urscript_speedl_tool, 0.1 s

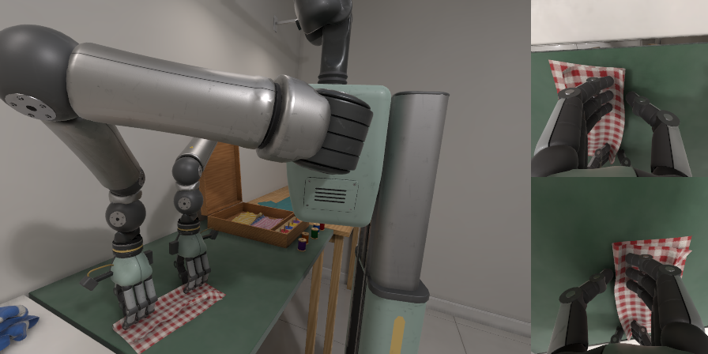R -191 418 666, 2 100 -2, 80 -3 -59, 18, tips 0 -19 145, 23 17 147, 0 17 147, -23 17 147. L -283 418 532, 3 100 -1, -83 3 55, 17, tips 0 19 145, 23 -17 147, 0 -16 147, -23 -17 147. Base. Camera 437, 1 16 99, 100 -5 0

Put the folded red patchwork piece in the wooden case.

speedl(in_tool([0.003, 0.014, 0.001, 0.00, 0.00, 0.00]), a=5) # right
rq_move(238) # right
set_thumb([0.000, 0.009, 0.000]) # right
set_index([0.000, -0.011, 0.000]) # right
set_middle([0.000, -0.026, 0.001]) # right
set_ring([0.000, -0.026, 0.001]) # right
speedl(in_tool([-0.003, -0.015, 0.005, 0.00, 0.00, 0.00]), a=5) # left
rq_move(240) # left
set_thumb([0.000, -0.010, 0.000]) # left
set_index([0.000, 0.014, 0.000]) # left
set_middle([0.000, 0.014, 0.001]) # left
set_ring([0.000, 0.027, 0.001]) # left
set_base([0.000, 0.000, 0.00])
